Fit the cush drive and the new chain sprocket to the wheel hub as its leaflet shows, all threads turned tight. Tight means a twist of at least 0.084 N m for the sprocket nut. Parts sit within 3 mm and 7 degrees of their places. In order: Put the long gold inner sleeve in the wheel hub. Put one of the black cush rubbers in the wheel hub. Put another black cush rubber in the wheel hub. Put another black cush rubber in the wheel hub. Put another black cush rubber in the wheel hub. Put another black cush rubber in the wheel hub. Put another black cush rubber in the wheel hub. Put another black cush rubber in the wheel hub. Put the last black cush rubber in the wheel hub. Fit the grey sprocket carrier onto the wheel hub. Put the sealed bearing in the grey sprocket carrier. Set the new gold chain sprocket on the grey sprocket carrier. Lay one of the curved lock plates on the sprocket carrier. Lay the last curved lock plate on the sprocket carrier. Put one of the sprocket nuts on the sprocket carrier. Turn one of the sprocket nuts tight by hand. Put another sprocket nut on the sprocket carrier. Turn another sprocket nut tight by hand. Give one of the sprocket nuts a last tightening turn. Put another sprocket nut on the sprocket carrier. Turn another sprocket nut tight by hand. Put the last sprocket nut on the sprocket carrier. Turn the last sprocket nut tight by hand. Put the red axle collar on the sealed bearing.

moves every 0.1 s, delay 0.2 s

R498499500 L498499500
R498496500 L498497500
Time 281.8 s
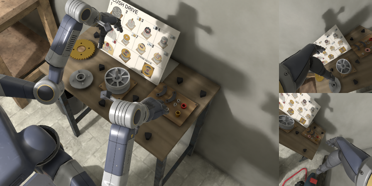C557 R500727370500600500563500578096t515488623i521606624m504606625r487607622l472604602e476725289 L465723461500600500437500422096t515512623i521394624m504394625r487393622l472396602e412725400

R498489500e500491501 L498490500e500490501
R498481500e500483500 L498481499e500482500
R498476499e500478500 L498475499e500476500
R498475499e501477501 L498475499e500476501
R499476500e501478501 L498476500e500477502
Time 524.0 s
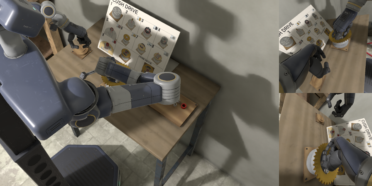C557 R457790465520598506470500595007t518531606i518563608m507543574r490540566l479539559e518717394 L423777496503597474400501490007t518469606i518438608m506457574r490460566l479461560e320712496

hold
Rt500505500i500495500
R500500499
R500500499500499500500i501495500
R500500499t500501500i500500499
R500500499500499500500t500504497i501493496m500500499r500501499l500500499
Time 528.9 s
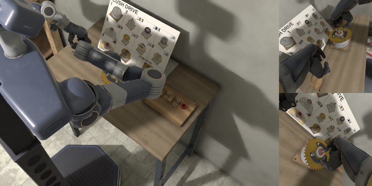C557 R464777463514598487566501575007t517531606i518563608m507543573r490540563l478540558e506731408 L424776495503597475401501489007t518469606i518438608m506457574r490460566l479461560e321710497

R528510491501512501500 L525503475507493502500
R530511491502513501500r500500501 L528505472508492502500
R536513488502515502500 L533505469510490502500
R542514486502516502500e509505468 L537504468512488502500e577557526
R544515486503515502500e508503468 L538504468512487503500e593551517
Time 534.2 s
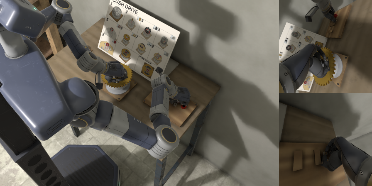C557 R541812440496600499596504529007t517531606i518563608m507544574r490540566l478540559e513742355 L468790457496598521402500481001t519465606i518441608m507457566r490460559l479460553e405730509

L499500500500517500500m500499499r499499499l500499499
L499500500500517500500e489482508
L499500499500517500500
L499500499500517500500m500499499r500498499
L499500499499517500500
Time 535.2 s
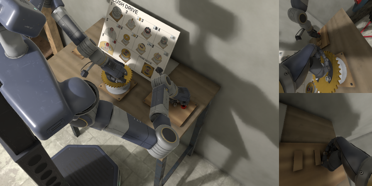C557 R541812440496600499596504529007t517531606i518563608m507544574r490540566l478540559e513742355 L468790457509598519410500544002t520465606i518441609m507455563r490457556l478458551e394711517

Lt498482489i505520485
hold
hold
R499499499501500498500t500505500i500495500 Lt498491495i502511493
R499499499501500497500 Lt501500500i500501500
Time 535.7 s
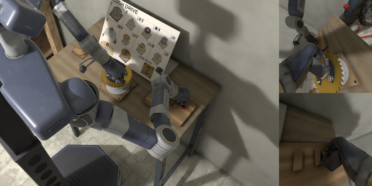C557 R541812440496600499596504529007t517531606i518563608m507544574r490540566l478540559e513742355 L469790457512598517418500557002t521465606i518441609m507455563r490457556l478458551e396703516

Ri500495500 Lt500502500i500499500
Rt500499499i500499499 Lt501503500i500497500
Rt501501498i501497498m500500499r500500499l501500499 Lt500503500i500497500
R499500500t501503498i501496497m500500497r500500497l501500497
Lt500501500
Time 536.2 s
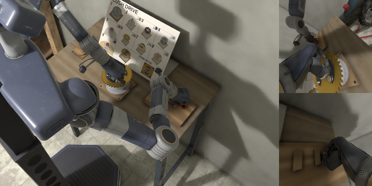C557 R541811440499600500596501529003t517533606i518560608m507544574r490540566l478540559e512742355 L468790456512598517418500557006t521467606i518439609m507455563r490457556l478458551e396703516

Rt501505498i501495498m500500497r500500497
Rt500503499i500497499m500500497r500500497l500500498 Lt500499500i499499500
Rt500502499m500500497l500500498
Rm500500497r500501498
Rl500501499
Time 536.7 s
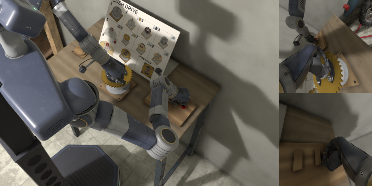C557 R541812440499600500596501529003t518534606i518559608m507544569r490540561l479540556e512742355 L468790457512598517418500557008t521468606i518437609m507455563r490457556l478458551e396703516

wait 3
R499500499
Rm500500501 Li500501500
L499500499
hold
hold
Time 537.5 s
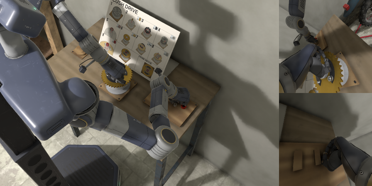C557 R541812440499600500596501529003t518534606i518559608m507544567r490541560l479541554e512742355 L468790457512598517418500557007t521468606i518437609m507455563r490457556l478458551e396703516

Le498503501
Le494512502
Le491516503
L498495501i500499500e489512503
L495486503499499500500t499501500m500501502r500501502l500501501e487501503
Rm500501499r500501499 L488481508497495501500t498501500m500501505r500502503l500501503
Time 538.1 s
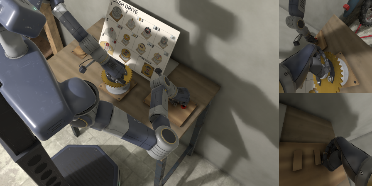C557 R541812440499600500596501529003t518534606i518559608m507544567r490541560l479541554e512742355 L468790456512598517418500557007t521468606i518437609m507455563r490457556l478458551e394708517

L478485517495490503500i500500499m500502507r500503504l500501503
Rl500500499 L471489525493487504500t498500500m500501507r500501506
L469491527491486504500t498500500m500500506r500501505l501502503
R499499500 L468492527491486504500r500500504l501502503e457475497
R499498500 L468492527491486504500l501501503
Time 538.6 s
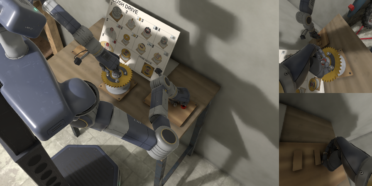C557 R541812440498600500596501529003t518534606i518559608m507544567r490542559l478541554e512743355 L460783464506599511411501546007t519468606i518437608m507457570r490460561l478459554e379704519

R500496499 L469492526492486503500i500501500m500500502r500500502
R500493499 L469492526492486502500l500500502e452487487
R499491499 L468493526491487502500e449501483
R498490500 L468493527490487502500
R499490499 L468493527490486501500
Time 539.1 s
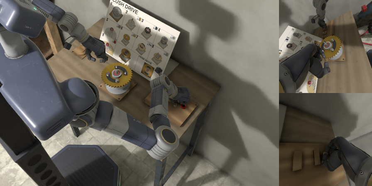C557 R541810440499600500596501529003t518534606i518559608m507545566r490542559l478541553e513742354 L443779478500600495402501520007t518468606i518437608m507457574r490460565l479461558e353693515

R500489499e503493500 L468492526491486501500
R500489499e504492501 L471494523492488500500
R500489499 L478498518493491500500
R500491500 L486502511496494500500
R500493500 L494504504
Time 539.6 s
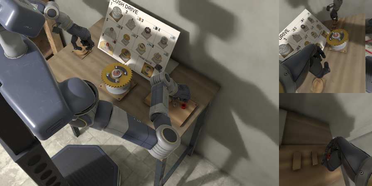C557 R541805440499600500596501529003t518534606i518559608m507545566r490542559l478541553e514739354 L426775493502598478400501495007t518468606i518437608m507457574r490460566l478461559e326698501

R499496499 L498504500
L500502499500500501500
R500499499
L499499499500500500500
hold
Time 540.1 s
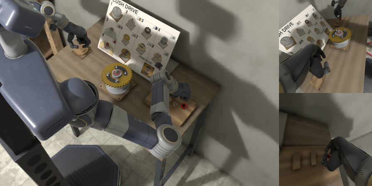C557 R541802440499600500596501529003t518534606i518559608m507545566r490542559l478541553e514738354 L423776496503597474401500490007t518468606i518437608m507457574r490460566l478461559e322701498

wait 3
L500500499
hold
L500500499
hold
hold
R492492502500499500500 L500499499
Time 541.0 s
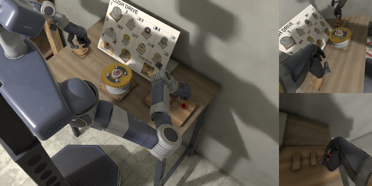C557 R541802440499600500596501529003t518534606i518559608m507545566r490542559l478541553e515738354 L423776496503597474401500490007t518468606i518437608m507457574r490460566l478461559e323702498

R483484507500497500500
R470482513500494499500e504494510
R459484518500491499500e504496516
R454485521500490499500e504498521 L499500499
R454485522500491500500e503499525
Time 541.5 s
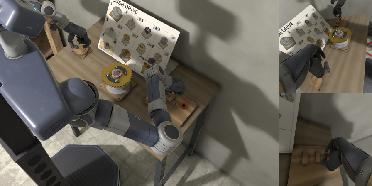C557 R532796444499600500594501535003t518534606i518559608m507545566r490542559l478541553e515736356 L423776496503597474401500490007t518468606i518437608m507457574r490460566l478461559e323701498

R454485521500491500500e502499528
R454486521500490500500e501499531
R454486521500490500500e499499534
R454486521500491500500t500501500i501496498l501500501e498498536
R454486520500491499500e495497539
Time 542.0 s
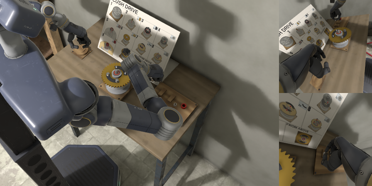C557 R507788457500600500586500552003t518534606i518559608m507545566r490542559l478541553e517736369 L423776496503597474401500490007t518468606i518437608m507457574r490460566l478461559e323701498

R454485520500491499500e493497539
R454485521500490500500e490496540
R454487521500490500500e488496540
R455490520501491500500e485496539
R457496519501491500500
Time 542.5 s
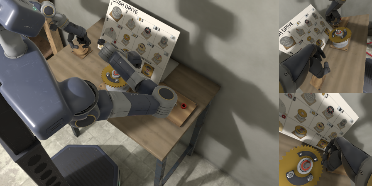C557 R481780469501600500575499566003t518533606i519559608m507545566r490542559l479541554e514734390 L423776496503597474401500490007t518468606i518437608m507457574r490460566l478461559e323701498

R471511512500494500500
R486523505500497500500
R496520500
R500511499
hold
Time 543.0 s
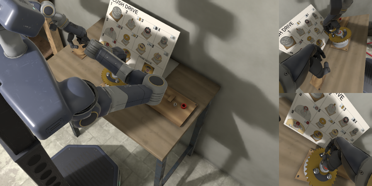C557 R466785477502600500567499574003t518533606i519559608m507545566r490542559l479541554e507736405 L423776496503597474401500490007t518468606i518437608m507457574r490460566l478461559e323701498

hold
hold
hold
hold
hold
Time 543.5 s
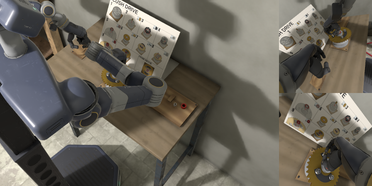C557 R466787477502600500567499574003t518533606i519559608m507545566r490542559l479541554e506737404 L423776496503597474401500490007t518468606i518437608m507457574r490460566l478461559e323701498

R500500498
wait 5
R501499498
hold
hold
hold
R501499499498500501500
R501500499496500501500e500495504
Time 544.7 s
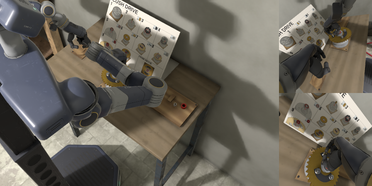C557 R466787477502600500567499574003t518533606i519559608m507545566r490542559l479541554e506737404 L423776496503597474401500490007t518468606i518437608m507457574r490460566l478461559e323701498

R501502499497500501500
R500504499
R500505499
R500504498500501500500
R500502498500504500500
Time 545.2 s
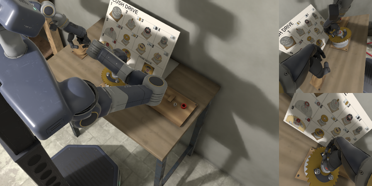C557 R466788477500600496567503574003t518533606i519559608m507545566r490542559l479541554e506736405 L423776496503597474401500490007t518468606i518437608m507457574r490460566l478461559e323701498

R500500499500508500500
R500500498500511500500
R500500498500513500500t500503499i500498499
R500500498500512500500
R500500498500509500500
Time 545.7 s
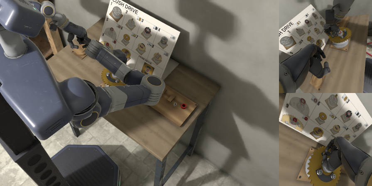C557 R466789477500600496575503567003t517533607i519558608m507545566r490542559l479541554e504738407 L423776496503597474401500490007t518468606i518437608m507457574r490460566l478461559e323701498

hold
hold
hold
Rt500501499i500499499
Rt499500500i500499500
Rt500498500i500502500
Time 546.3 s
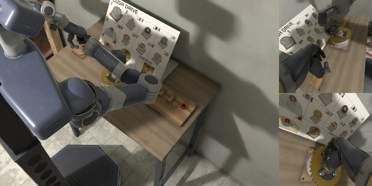C557 R466789477499600496583503556003t517533606i518559607m507545566r490542559l479541554e501740409 L423776496503597474401500490007t518468606i518437608m507457574r490460566l478461559e323701498

Rt500496501i500503500
hold
Rt500498500i499503500m500500501r500500501
Rt500500499m500499504r500498503l500500502
Rm500499505r500498503l500500503
R499497499m499499505r500498503e501496502 L504497497501500500500
R500493499m499500504r500500502e501494503 L513493493502500500500e515484511
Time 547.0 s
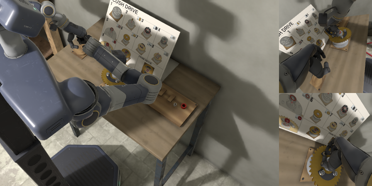C557 R466789476499600496583503556009t517530607i518563607m507544568r490541560l479541555e501740409 L423776496503597474401500490007t518468606i518437608m507457574r490460566l478461559e323701498

R503488498t501500500r500500502l500500502e503494501 L524494488504500501500e531473522
R507483497r500500502e505492498 L536501483507500501500e549473530
R515484495r500500502l500499501 L543505480508500501500e558485532
R530494491501498500500 L545506478508500501500e557504529
R541504488501497500500l500499501 L546507478508500500500e553524525
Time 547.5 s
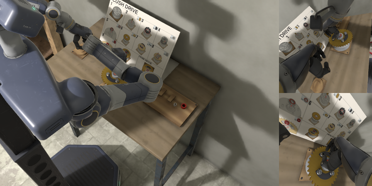C557 R467784476499600496583503556009t518530606i518564608m506543573r490540564l479541558e503737409 L432775492502598480401500490007t518468606i518437608m507457574r490460566l478461559e336692507

R547508486501497500500 L548506478508499500500e554535521
R548510484501496500500 L546507478509499500500e558534515
R548511482501496500500 L539508481508499500500e554526508
R547511480501497500500 L529509486506500500500
R545511478501497499500e509499455 L515508492
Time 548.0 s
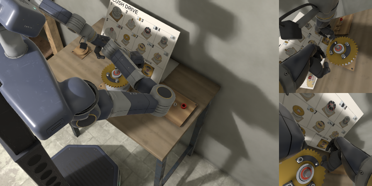C557 R489786470499600497580502561009t518530606i518564608m506543574r490540566l478539559e513736391 L458780481500600495400500490007t518468606i518437608m507457574r490460566l478461559e367703519

R544510476501496499500e507497455 L504506497
R542510473501496500500e503496454
R540510469501497500500e499497454 L498500500
R537511466501497500500e497495455
R535511463501496500500e494494456
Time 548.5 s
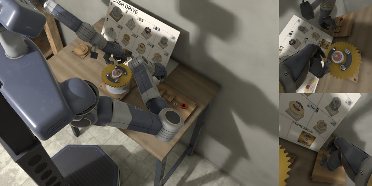C557 R514792458500600498575501566009t518530606i518564608m506543574r490540566l478539559e517735365 L466783477500600500400500490007t518468606i518437608m507457574r490460566l478461559e378709519

R535510462501496499500e492492458
R532511464501497500500e491492465
R523517474501498500500e492499478
R513521485e494505490
R504516494
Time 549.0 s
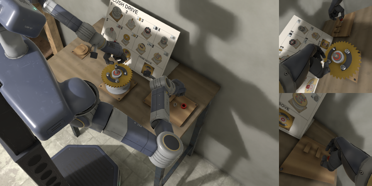C557 R534798438500600500571500571009t518530606i518564608m506543574r490540566l478539559e514731342 L466783477500600500400500490007t518468606i518437608m507457574r490460566l478461559e378709519

R501508498
hold
hold
hold
hold
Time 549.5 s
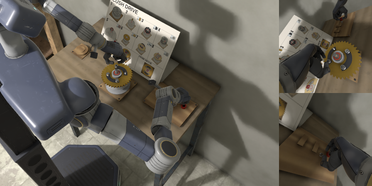C557 R538806435500600501570500571009t518530606i518564608m506543574r490540566l478539559e511733339 L466783477500600500400500490007t518468606i518437608m507457574r490460566l478461559e378709519

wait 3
R498500500 L498500500
R498499501
R498499501
hold
hold
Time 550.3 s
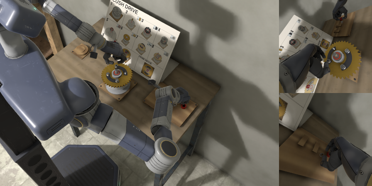C557 R537805435500600501570499571009t518530606i518564608m506543574r490540566l478539559e511733339 L466783477500600500400500490007t518468606i518437608m507457574r490460566l478461559e378709519

L499507499
L499513499500499500500
L499515499
L499512499500500500500
L498507499
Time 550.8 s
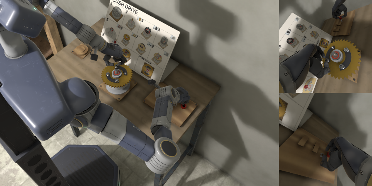C557 R537806435500600501570499571009t518530606i518564608m506543574r490540566l478539559e512733339 L466787477500600500401500489007t518468606i518437608m507457574r490460566l478461559e378712519

L496502499
L495499499
L495499498
L494499491
L494499485e505504499
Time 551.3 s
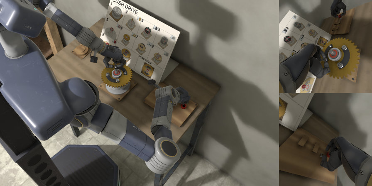C557 R537806435500600501570499571009t518530606i518564608m506543574r490540566l478539559e511733339 L465790477500600500401500489007t518468606i518437608m507457574r490460566l478461559e378715519

L505499489
L517499500
L514500515
L503500527
L488499521
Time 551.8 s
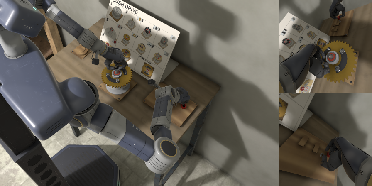C557 R537805435500600501570499571009t518530606i518564608m506543574r490540566l478539559e511733339 L468790474500600500401500490007t517469606i518437608m507457574r490460566l478461559e381716518

L480499508e480495501
L484500485e493505500
L497499472e511512499
L511500475
L518500490i501506498
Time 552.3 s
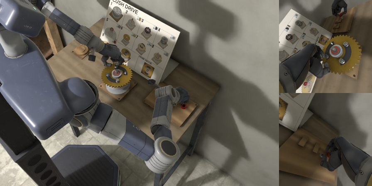C557 R537806435500600500570500571009t518530606i518564608m506543574r490540566l478539559e512733339 L463790478500600501401500489009t518469606i517434609m507457574r490460566l478461559e375714519

L513499514
L502499527
L487500522i500499500
L479500508t497497499
L484500484e494504500
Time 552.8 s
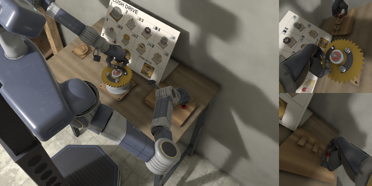C557 R537805434500600501570499571009t518530606i518564608m506543574r490540566l478539559e511733339 L468790480500600500401500489009t519471607i518438608m507457574r490460566l478461559e380714519

L497499472
L511499475i500502499
L519500490i501507498
R499499498 L513499514i500503499
L501499527i500501500
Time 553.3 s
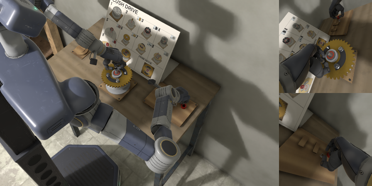C557 R537806435500600501570500571009t518530606i518564608m506543574r490540566l478539559e512734339 L466790473500600500401500489008t517469606i518436608m507457574r490460566l478461559e379717519

L487500522
L480500508
L484500484e495505499
L496499472
L511499475
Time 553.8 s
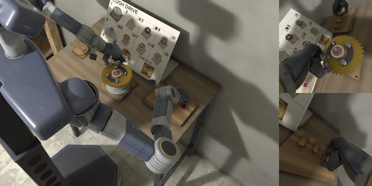C557 R537806435500600501570500571009t518530606i518564608m506543574r490540566l478539559e512733339 L463790480500600500401500489007t517469606i518437608m507457574r490460566l478461559e374715519

L519500489
L513499514
L501499527t501499500
L487500522e482488502
L479500512
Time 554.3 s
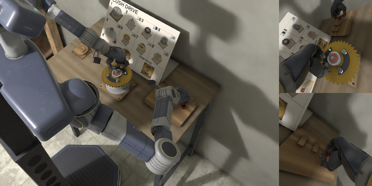C557 R537806434500600501570499571009t518530606i518564608m506543574r490540566l478539559e511733339 L468790476500600499400500490008t521469607i518437608m507457574r490460566l478461559e381717518

L484500486
L496500472
L511499474
L519500487
L514499513
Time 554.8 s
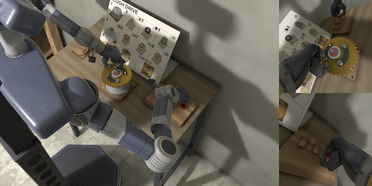C557 R537806436500600500570500572009t518530606i518564608m506543574r490540566l478539559e512733339 L464790475500600499401500489009t518469607i517433609m507457574r490460566l478461559e375717519

L502499527e492486502
L487500522e483487502
L478500512
L484501487t496498499
L496500472t499500500
